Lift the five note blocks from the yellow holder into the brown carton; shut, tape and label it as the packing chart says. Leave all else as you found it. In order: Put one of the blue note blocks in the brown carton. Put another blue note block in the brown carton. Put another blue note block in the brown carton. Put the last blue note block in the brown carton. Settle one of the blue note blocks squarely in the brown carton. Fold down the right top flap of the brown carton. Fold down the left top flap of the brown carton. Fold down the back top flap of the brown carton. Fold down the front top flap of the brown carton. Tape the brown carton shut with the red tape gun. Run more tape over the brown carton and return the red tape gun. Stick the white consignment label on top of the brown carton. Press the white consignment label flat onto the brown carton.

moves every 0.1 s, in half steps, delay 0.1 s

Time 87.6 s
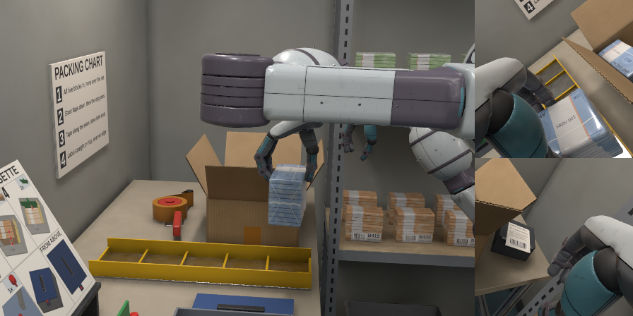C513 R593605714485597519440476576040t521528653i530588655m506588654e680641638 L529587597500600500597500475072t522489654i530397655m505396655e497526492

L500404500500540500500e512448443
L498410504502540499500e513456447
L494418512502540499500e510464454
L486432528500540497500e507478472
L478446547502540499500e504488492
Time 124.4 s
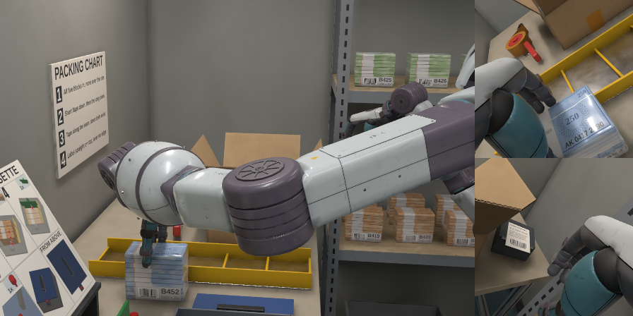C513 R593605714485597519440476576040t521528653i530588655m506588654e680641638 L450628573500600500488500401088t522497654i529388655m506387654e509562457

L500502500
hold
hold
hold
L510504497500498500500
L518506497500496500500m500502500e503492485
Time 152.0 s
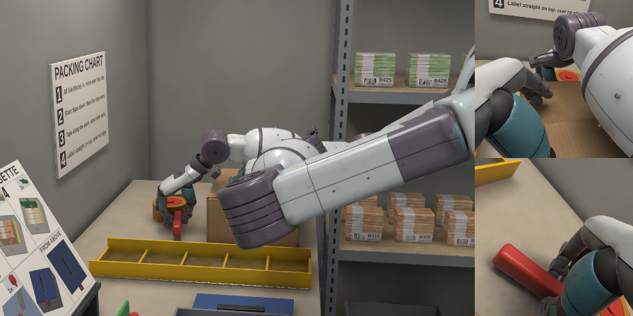C513 R454647672499598517400500493019t522535653i530575655m505574656e594600671 L516615646502573568599508488119t523513652i530370653m506371655e506577497

Rt500508498i500497498m501496498 Lt496489502
Rt501514497i500494497m501495498
Rt501515496i500493497 Lt496490502
R498498504i500493498m500494498 Lm499503500
R497476510494500499500
R496450518492500499500t501513497 Lm499502500
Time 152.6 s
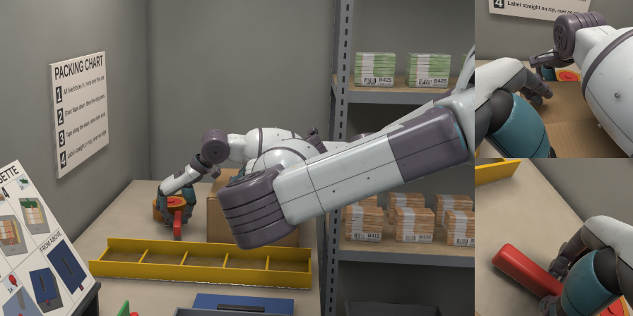C513 R454646672499599517400500493017t522536653i530573654m506573655e594600672 L516615647502573568599508488119t523511652i530370653m506371655e506578497

R497434522490500500500 Lt496491501
R497432525490500500500 Lt496492501m499502501
R496426538487500500500
R495420549482500499500 Lt496494501m499502501
R495418562479500499500 Lt495495500
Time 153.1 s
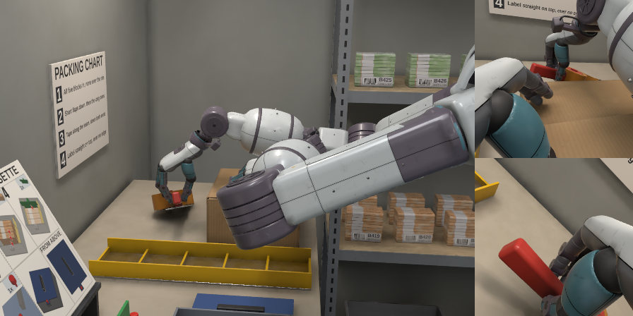C513 R454629679499600507400500493017t521536653i530574654m506575656e592594675 L516615647502573568599508488119t523510652i530370653m506371655e506578497

R496422566476502498500 Lt495497499m499501500
R493426573473502498500m500491496
R493436573473500498500 Lt495497500
R495460549483500501500 Lt494496500
Lt495496500
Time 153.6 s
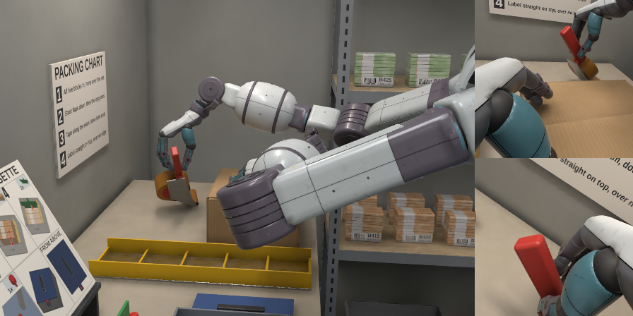C513 R452610695501599485400500492017t522536653i530573654m505574656e585580679 L516615647502573568599508488119t523511651i530370653m506371654e507578497

Lt495495501m499500501
Lm499500501
Lt495496501
R498500501 Lm499499500
hold
R500498503
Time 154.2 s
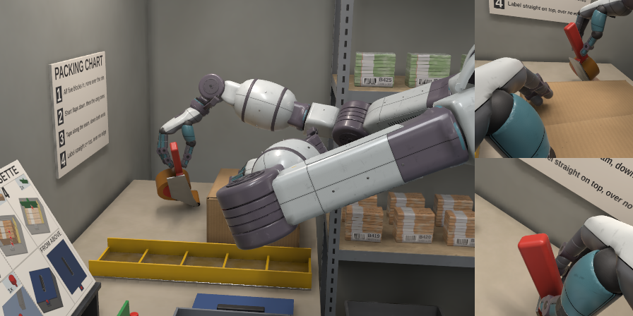C513 R452610695501599484400500493017t522536653i530573654m505574656e584578679 L516615647502573568599508488119t523511652i530370653m506371655e506578497

hold
hold
Lm498499500
hold
Lm498498499
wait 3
R496486508500508503500t501520494i499489496m501490494 Lm499498500
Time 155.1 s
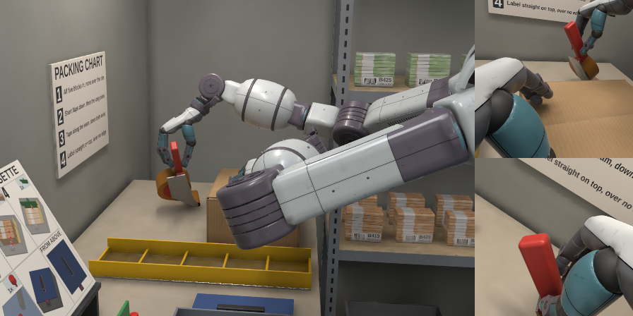C513 R453609695501599484400500493017t522536653i530573654m505574656e584578679 L516615647502573568599508488119t523510652i530370653m506370654e506578497

R497470515496514505500t502525492i499485494m501488493
R496460518496518508500m501488494
R496460518496518508500t501526492i500485495m501488495 Lm498498501
R495460519496518508500e514492515
R495454524496518508500 L495514504
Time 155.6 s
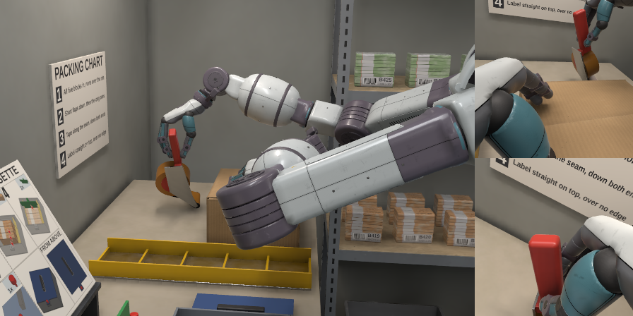C513 R451602699494598481400495506016t523536653i529573654m505573655e586578681 L516615647502573568599508488119t523511652i530370653m506369654e506578497

R498446527496522511500 L486514505
R499442528494528512500 L476514505m499499500
R506440534493534513500 L468514504
R515440539493536513500 L465514504e498494497
R531454544492536516500 L467514503m498500500e496494498
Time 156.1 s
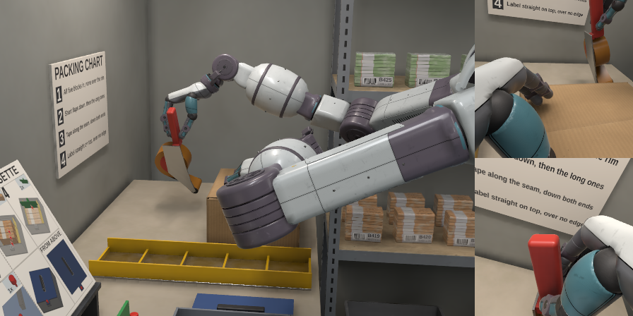C513 R452587706479595478406486530016t523536653i529573654m505573655e591577685 L512615648502573568599508488119t523512651i530370653m506369655e506577497

R545462546492534516500 L470514503e496496498
R557472547491534514500 L480514503
R559470548491534514500
R562474545494536515500 Lm498498499
R565482539493536513500
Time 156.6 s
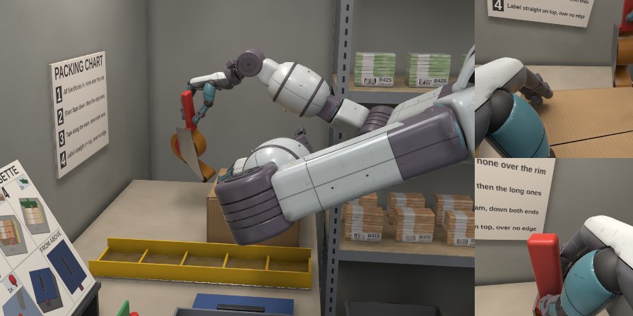C513 R464577718460589480422478559016t523536653i529573655m505573655e606584691 L508615648501573568599509488119t522512651i530370653m506371655e505576496

R569490528491534514500
R573496520491534514500t499526491 Lm497498500
R575502513493534513500
R574502511493536513500
R576504510493536513500 Lm497498500
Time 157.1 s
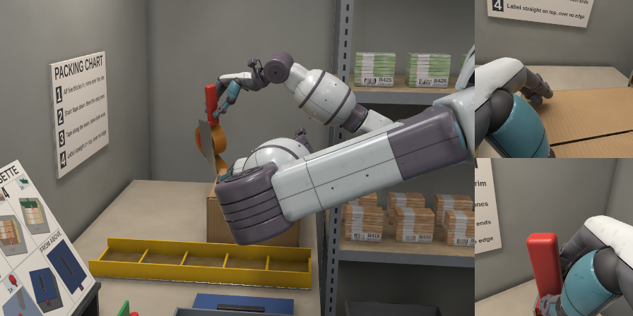C513 R482575724443581488448475582016t523536653i529573655m505573655e625594693 L508615648501573568599509488119t522511651i530370653m506370654e506576496

R574506508491534512500
R578508506491534512500e558538483
R579510505490534513500e557540479
R584510504493536513500e553542474
R584512501491536512500e547544469 Lm497498500
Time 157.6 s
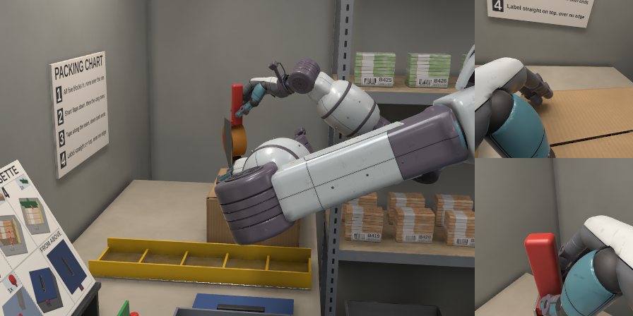C513 R502575727431572501479478595016t523536653i529573655m505572655e641605689 L508615648501573568599509488119t522511651i530370653m506370654e506575496

R584512501491536512500e542544466 Lm497498501
R580512499490534513500e536542465
R565516496484528509500e521536469
R546516488476518505500e504528472
R524518482468510504500e486520478
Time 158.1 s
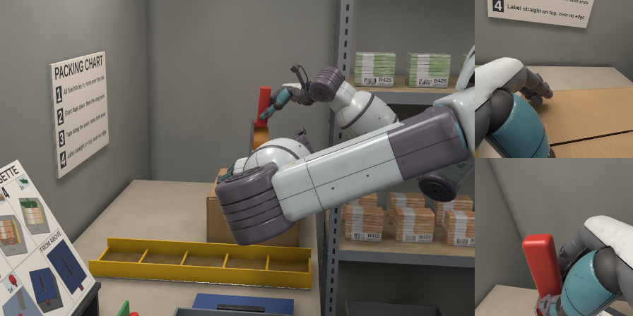C513 R521577728425565514507486599016t522536653i529573655m505572655e652616681 L508615648501573568599510488119t522510652i530370653m506369655e506576496

R510520477462504504500e475514481
R501518482460500503500e466510486
R500508493460498503500i500490496e460502490
R497506500457498503500e458500494
R497504500460498503500t507529491i500492497m501487495
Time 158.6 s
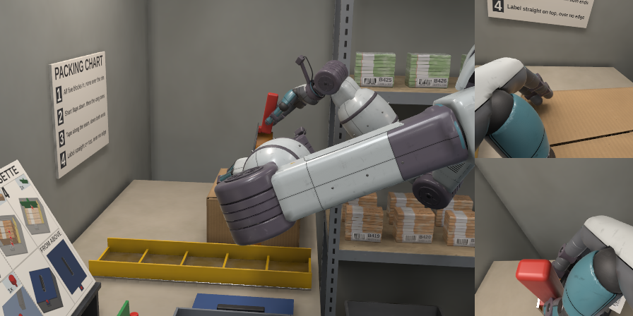C513 R525581723423564498511517598017t516534653i529568653m506574655e646621676 L508615648501573568599510488119t522510652i530370653m506369655e506576496

R496502498471498502500
Rt511529492i500493498 Lm498499499
Rt513528492
hold
R498502494493498500500t514528492i499492497 Lm498500500
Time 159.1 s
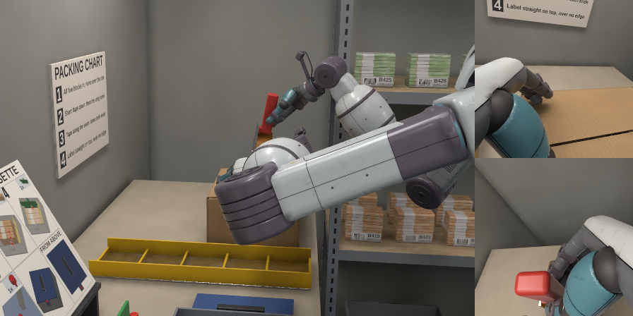C513 R525581724422561488511532594019t514535653i530569654m507579656e642620675 L508615648501573568599509488119t522510652i530370653m506369654e505575496

hold
Rt515529491
hold
hold
Rt516529491m500481493
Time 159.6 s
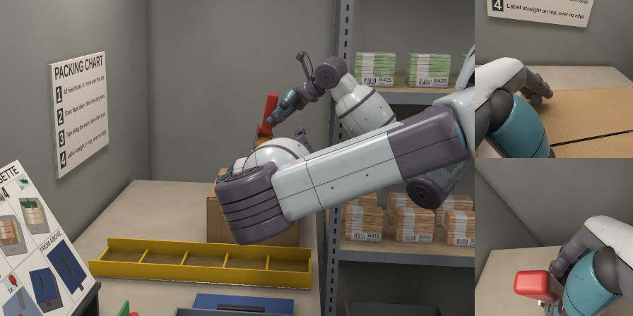C513 R525581724422561489511532594019t515535653i530569654m507579656e642621675 L508615648501573568599509488119t522511652i530370653m506369654e505575496

Lm498500501
hold
R492500496492496499500t516529491 Lm497501501
R473498498490492487500
R458492494491488479500t517530491
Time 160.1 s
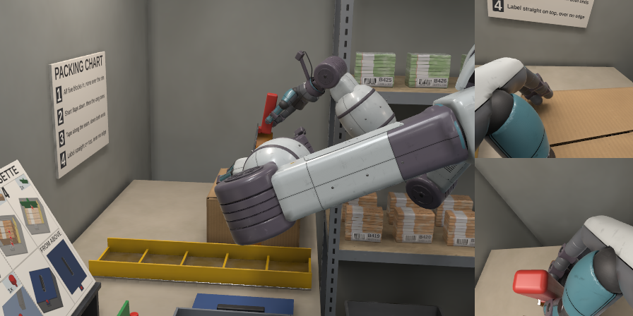C513 R525581724423562488511532594019t516535653i530570654m507579656e642620675 L508615648501573568599509488119t522510652i530370653m506369655e505576496

R461474479499490483500
R478462459510494493500
R490452447515498496500 Lm498500500
R493454445518498497500t517530490m499480491
R491470439520498497500e494488509
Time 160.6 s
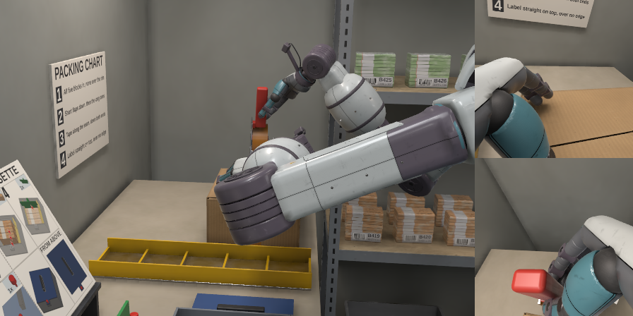C513 R519574717431572495511518598020t518535653i530570654m507580657e635613682 L508615648501573568599509488119t522510652i530370653m506370655e505576496

R488490431526496498500
R488502426530496497500
R487502424532498496500
R487504424536498495500t514529490m501479491e501498502
R487508427539498495500e502496503
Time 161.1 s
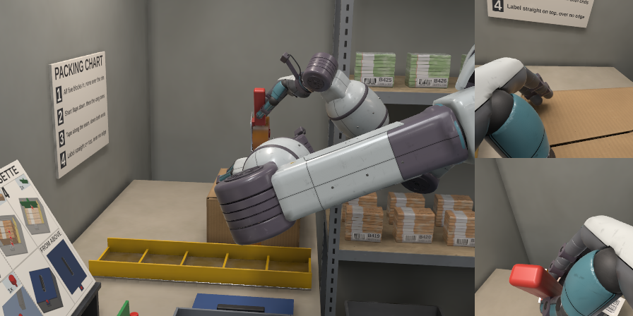C513 R517571701433572518511486598020t522535654i530572654m505579656e637611683 L508615648501573568599509488119t522510652i530370653m506370654e505575496

R490510427536498495500e500498500
R490510427532498496500e490504493 Lm498500501
R489510430522498496500e480508487
R489510436510498497500t509529490m501483493e474512482
R492508460e482510486
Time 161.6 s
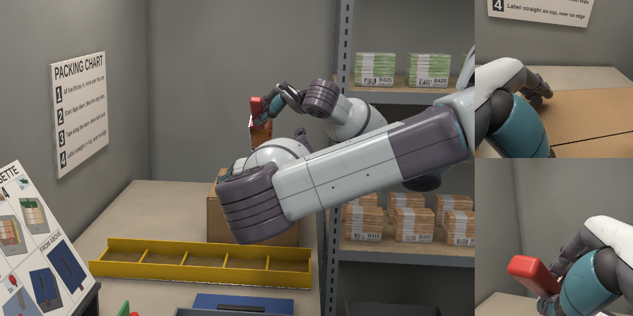C513 R516572684436565540510455589018t526535654i530572654m505575655e636611684 L508615648501573568599509488119t522510652i530370653m506369655e506575496

R495508486
Rt506529491m502486494 Lm498500500
hold
hold
Rt505529490m501485493 Lm498501499
hold
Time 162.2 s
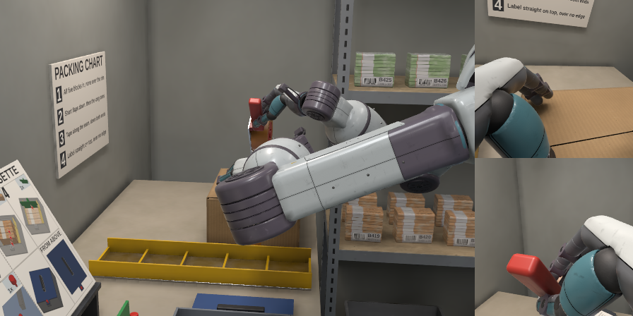C513 R515572681436565540509454588018t526534654i530572654m505575655e634611682 L508615648501573568599509488119t523510652i530370653m506370655e506575496

R497506502497500500500
Rt504529490
hold
Lm497501501
hold
Rt503529491
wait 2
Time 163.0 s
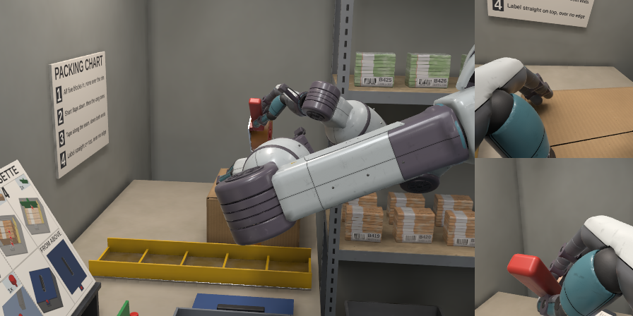C513 R515572681436565541510454588018t525535654i529572654m505575655e634611682 L508615648501573568599509488119t523510652i530370653m506369654e506575496

hold
Rt502529490
Lm498501500
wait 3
Rt501529491
hold
hold
Lm498502501
hold
hold
Rt500529490
hold
hold
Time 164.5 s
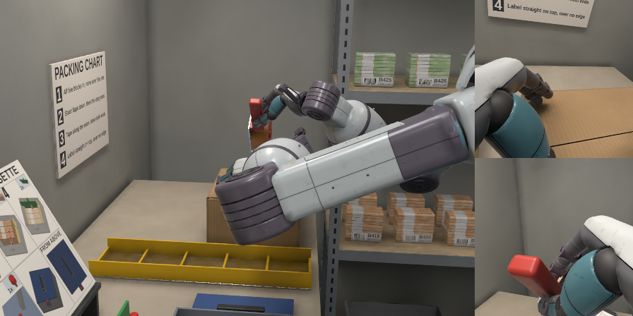C513 R515572681436565540510455589018t524535654i529572654m504575655e633612682 L508615648501573568599509488119t523510652i530370653m506370655e506575496

Lm498501500
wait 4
Rt499528490i500489496m502483492
hold
hold
Lm499501500
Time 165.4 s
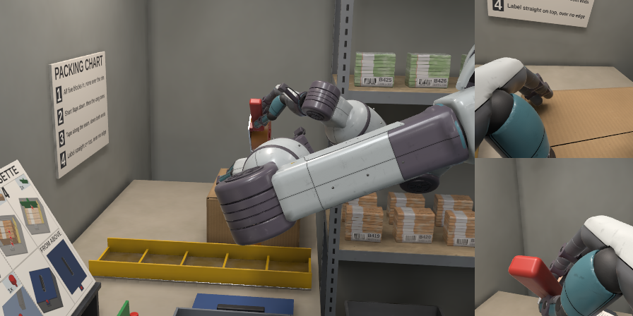C513 R515572681436565540510455589018t523535653i529572654m505575655e633612682 L508615648501573568599509488119t523510652i530370653m506370655e506575496

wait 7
Lm498501500
hold
Rt499529491i500491497
hold
hold
hold
hold
hold
hold
Lm498502501
hold
Rt498529490
hold
hold
hold
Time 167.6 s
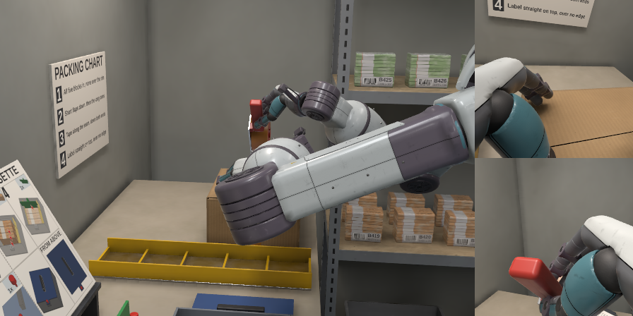C513 R515573681436565540509455589019t522535653i530571654m505576655e634612682 L508615648501573568599509488119t523510652i530370653m506370655e506575496

hold
hold
hold
Lm498501500
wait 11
R497504487498498501500 L490484470
R498504471500498503500 L481458439t497490503i500506501m499502500e490466437
R500502460501498504500 L474442417497504502500t500490502i500510501m501505500e489448413
R499502456 L473448412494510502500t502489501i500511501m501508500e491440403
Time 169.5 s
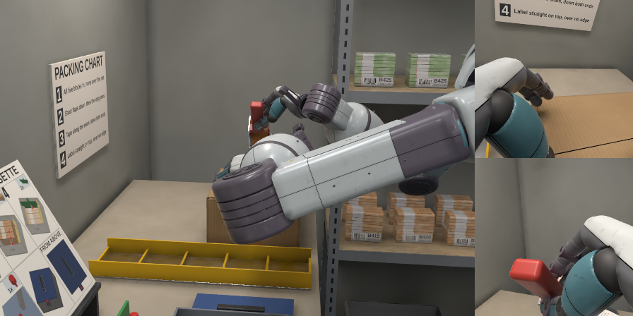C513 R515573678435564540509454588019t521535653i530571654m505576656e633613681 L505610640501574568599509488110t519504654i530375654m505371655e505573490

R496504445501500502500 L468460409491518502500t502492499i500510500m501510500e498436393
R493504432e457546437 L461472406488522501500t501493499i500510500m500510500e504430386
R490504422502500499500e450568402 L459478403488524501500t500492499i500510500m500510500e511428386
R487508417e454574384 L459480400488524501500t500491500i500510500m500510500e519428390
R487504417503500500500e457566382 L459476400488524501500t500490500i500510500m500510500e525426395
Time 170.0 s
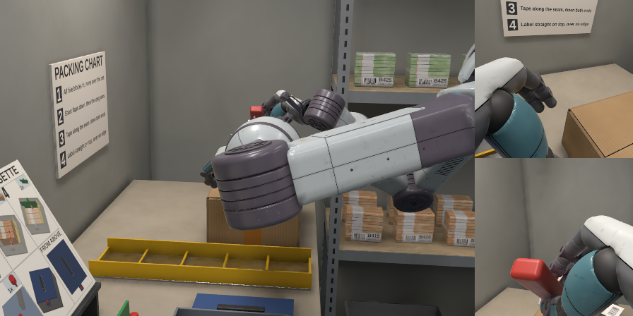C513 R514574662434563541509452587019t521535653i530572654m505576656e625621669 L497601617509579561595510472079t521489653i530392654m506387655e505557464

R491504419m502481491e462562375 L459476403487524503500t500489500i500511500m500511500e529426402
R492508420e469556370 L460480405487524503500t500491500i500511500m500511500e533430409
R490506422500500500500e472538391 L459476403487524503500t500492500i500511500m500511500e537430416
R489506420503500500500e474520424 L459476403488524501500t500492500i500510500m500510500e539432422
R490508422504500499500e475510448 L459478403488524501500t500492500i500510500m500510500e539440430
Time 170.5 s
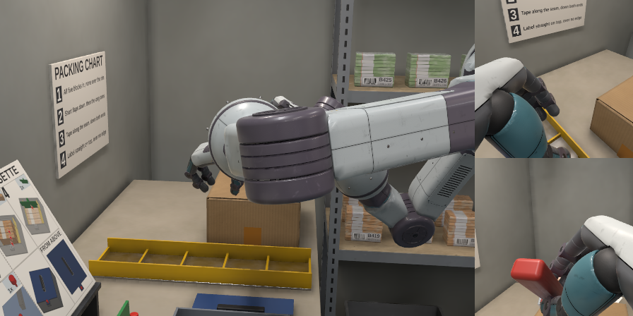C513 R512574641434562542509451587018t521535653i530572654m506576656e616635639 L488595591518585549587509452047t521475653i530410654m506405655e513539440

R490510422e475506454 L459478403487524503500t500491500i500511500m500511500e540448437
R490510422503500500500e473504455 L459476403488524504500t500491500i500510500m500511500e542458443
R489510420503500500500e475502454 L457476404488524504500t500491500i500505500m500511500
R490510422502500499500e476502453 L460478405488524501500t500497500i500503500m500505500
R490508425502500499500e481506439 L460476405488524501500t500497500m500504500
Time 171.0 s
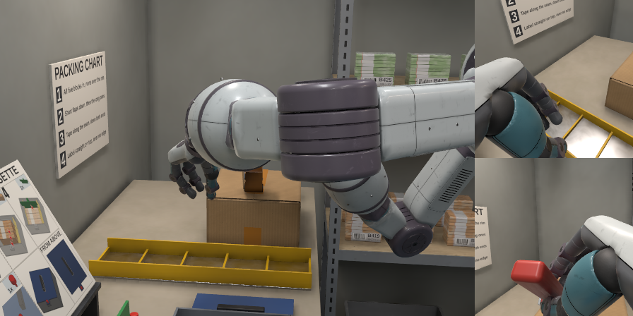C513 R509576621434560545509447584019t520535653i530571654m506577656e610637627 L478590566524590536575506435018t521462653i530423655m506422655e523527423

R492510428503498498500e496516420 L459478403487524503500t501493498i500506499m500503499
R493510438510498497500e504516436 L459480403487524503500t500499500i500501500m500502500
R495506451519500498500e503506475 L462476411488524501500t500498500i500501500m500501500
R500510470530500497500t502528491e506498521 L476484443493516500500t499502501i500498500
R502510483542500496500e512496549
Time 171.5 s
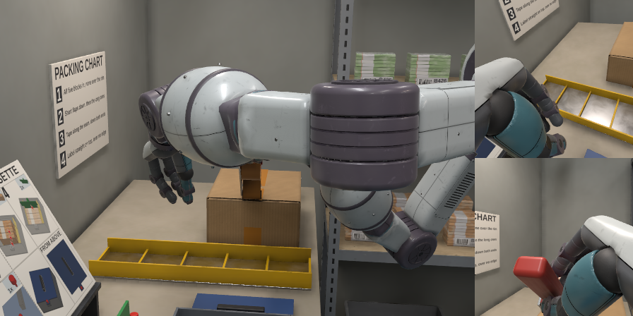C513 R508578605435556552508437578018t520536653i530572654m506576656e608639614 L469584542527594522561501421012t522458653i530426654m506425655e531526414

R504510492548500493500e516494563 L498500501
R504510492551498494500e516492566
R506510491551498494500i499488496e517488568
R504508489549498495500e516488563
R502502493532500498500t497526491i500485495m500487493e509488541
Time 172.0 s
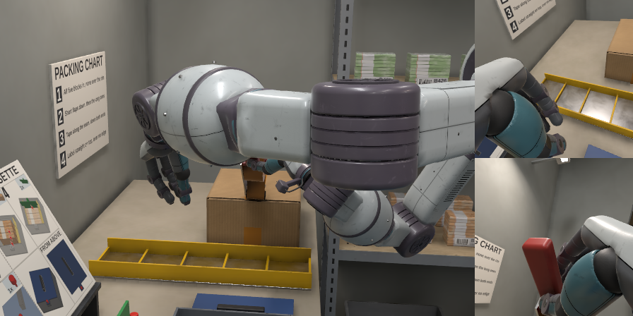C513 R509580603438532571504411544015t525538653i529575655m506571654e612638628 L469584541528594521560500420014t521459653i530425654m506425654e532526414

R502504499513500497500
hold
Rt494525492i500483494
hold
hold
L499502498
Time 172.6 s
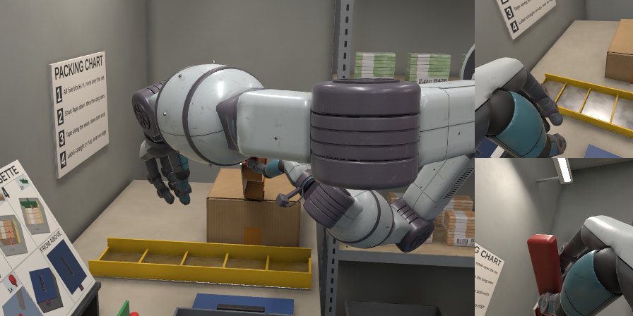C513 R509580603438527574503407536015t525538653i529576656m505571654e613636633 L469584541528594521560500420014t521459653i530425654m506425654e532526414

L500504497
Rt493525491
hold
hold
R497494480
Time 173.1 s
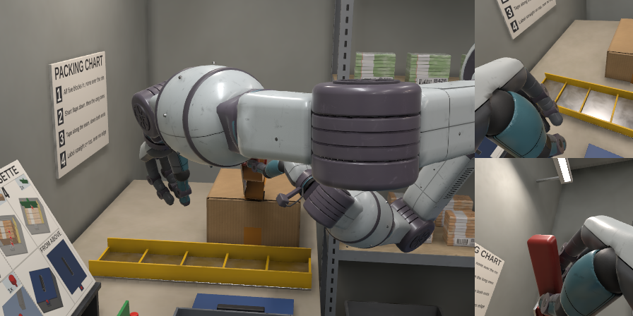C513 R509580603438527574503407536015t525538653i529576656m505571654e613636633 L469584541528594521560500420014t521459653i530425654m506425654e532526414

R494492462
R493500458t492525491i500482493m502489494
R494514466
R498530481 L500500500
R502538496506500501500e514504509
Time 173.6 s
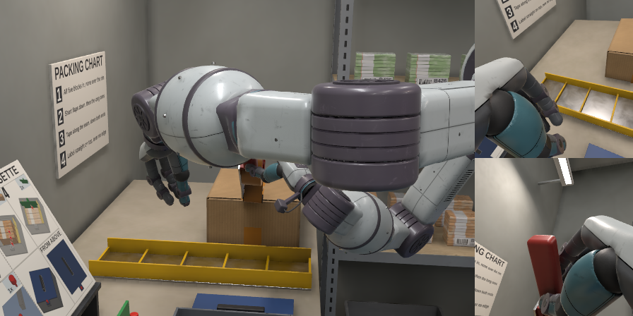C513 R508581595438527574503407536015t525538653i529575655m506571654e610637627 L469585541528594521560500420014t521459653i530425654m506425654e532526414

R507532512513500500500e517500532
R511518521520500497500e519494548
R511506517529500495500t491525491m500489495e519490554
R509502506535498496500e514484555
R507504500540498497500e511482554
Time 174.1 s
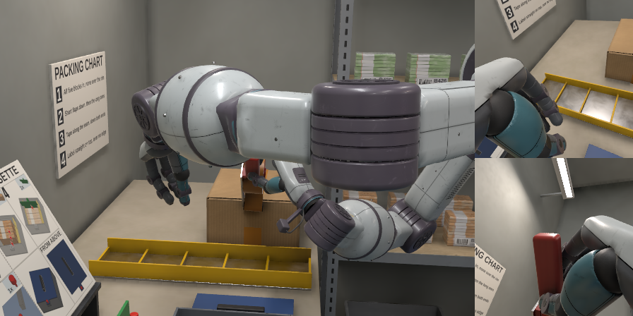C513 R510586597438517577502403522015t525539652i529578656m506571654e615637634 L469584541528594521560500420014t521459653i530425654m506425654e532526414

R508504501540500497500
R505502504528502497500t487524491m501491495
R502500506516502498500
Rm500495497
hold
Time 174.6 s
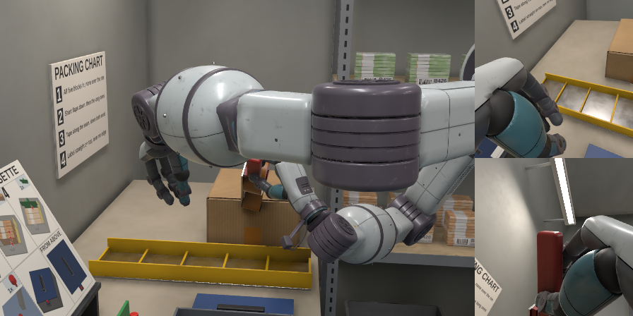C513 R511587596438504578500400505015t530538652i528579656m506567653e617635641 L469584541528594521560500420014t521459653i530425654m506425654e532526414

R500500507
R506514508510498500500
R512528509510494500500
R514538509509492498500e526494533
R514536512507494500500e522494529
R513520523496496501500e520496520
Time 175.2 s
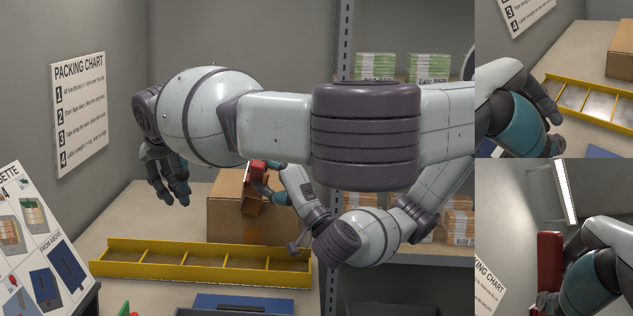C513 R513591596434504575500400505014t530538652i528579656m506567653e621635644 L469585541528594521560500420014t521459653i530425654m506425654e532526414

R510498533484498502500e516500508
R507472545470500503500m501496498e507502500
R506462554461502505500
R507456558456504506500e520520467
R507458558456504506500e522526453
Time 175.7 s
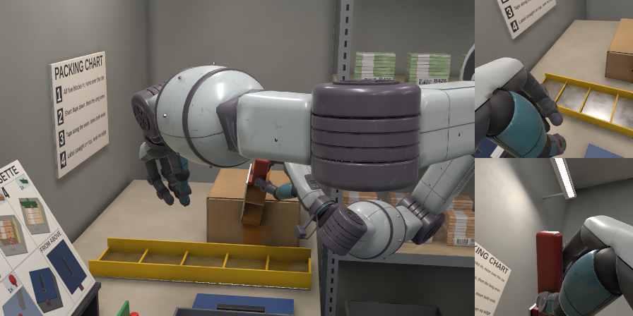C513 R515592603431516571502403524015t529538652i528579656m506568653e624636645 L469585541528594521560500420014t521459653i530425654m506425654e532526414

R498456547455502504500e498518451
R486454531455502504500t486523492i501477492e468510452
R473450518455502507500e445502441
R469452512455502507500e436500433
R467450510454500505500i500481493m500490496e431494430
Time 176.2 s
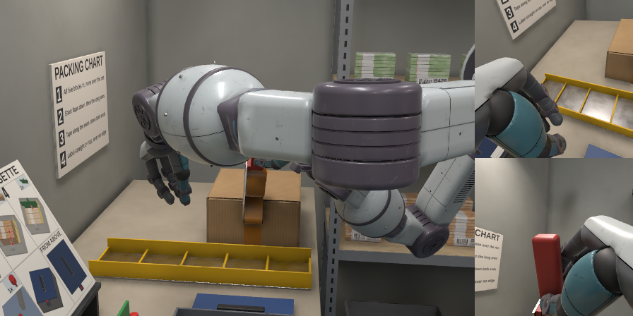C513 R513581615431545556506426567016t522538653i530576656m506572655e621640631 L469584541528594521560500420014t521459653i530425654m506425654e532526414

R470452508456500506500e433490433
R482466503474500505500t495524491i499485494m501487494e454490457
Re482496483
R500498500501500502500t499525492i499487495m501486493
hold
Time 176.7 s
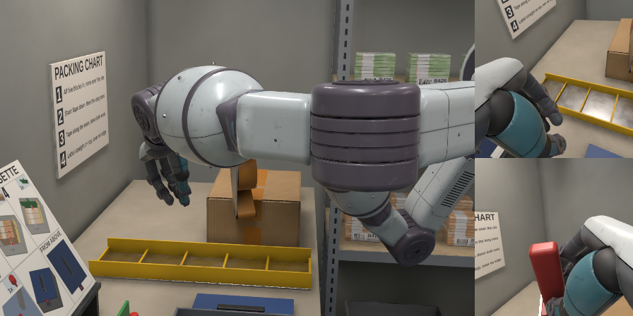C513 R507573616429558540508450586016t512537652i531572654m506575656e609639617 L469585541528594521560500420014t521459653i530425654m506425654e532526414

Rt504525493m500486494
hold
Rt505525493
R503496498
R503494498t506526492
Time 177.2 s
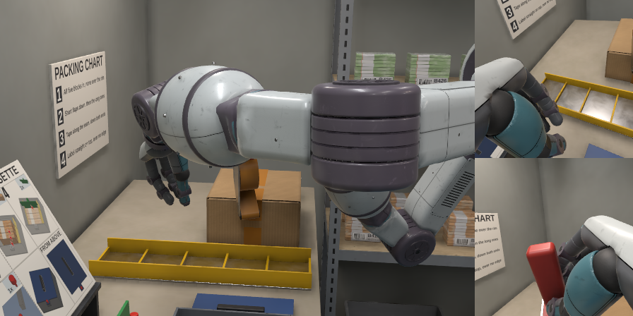C513 R506573616429557541508450586016t513536652i531572654m506574656e609639617 L469585541528594521560500420014t521459653i530425654m506425654e532526414

hold
Rt506526492i498487495
hold
Rt506527492
R501476492503502498500e478488497
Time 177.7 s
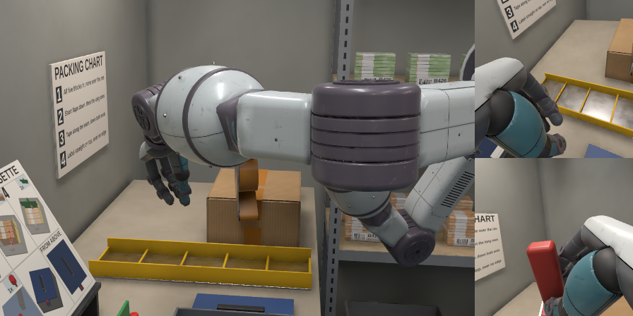C513 R507573615429557541508450586017t516536653i530573655m506573655e609639617 L469585541528594521560500420014t521459653i530425654m506425654e532526414

R503434480508504497500e440470488
R502408483509504496500t505527492i500484494m501490495e420460488
R504416502508504494500e430462498
R507440535504502495500e458474514
R511460570499500498500t505527491e487486533
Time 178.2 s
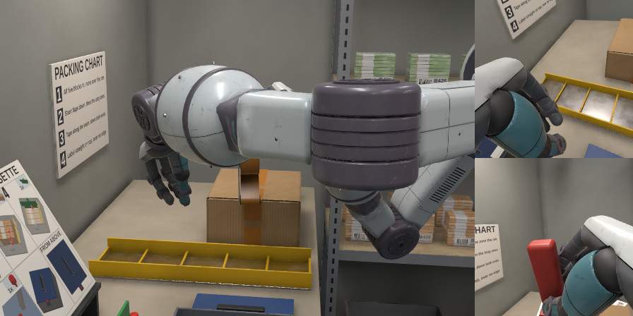C513 R507558613432558545509446583017t518535653i530574655m506572655e596632615 L469585541528594521560500420014t521459653i530425654m506425654e532526414

R516478596493500500500e510496546
R518486609491500502500e519500551
R517488611492500503500e523500553
R517492611492500503500t506527492e526500553
R517490611491502502500e523496550
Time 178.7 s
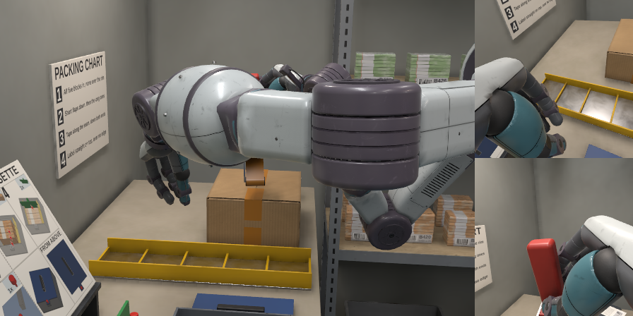C513 R510553637432561541508451587017t519535653i531574655m506571655e597631625 L469585541528594521560500420014t521459653i530425654m506425654e532526414

R517488611491502502500e522492549
R515492612491500502500e522494549
R516494613491500502500e522496546
R516494613491500502500e521494544
R515494612492502503500e518490544
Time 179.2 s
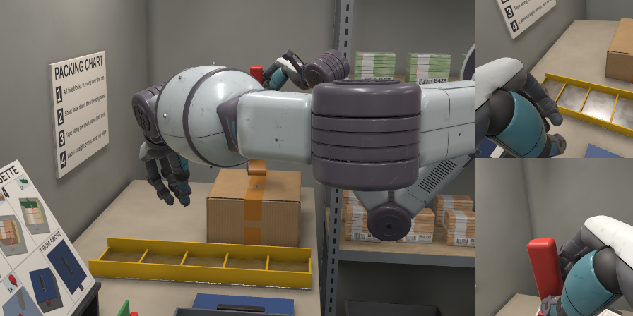C513 R514551665431564535509459591017t520535653i531574655m506571655e602630637 L469585541528594521560500420014t521459653i530425654m506425654e532526414

R515498612491502502500e519490541
R514500613490502503500t506528491m500492496e515488539
R514496613490500503500e513484540
R515500612490500503500e510484540
R515500612490502503500e508482540
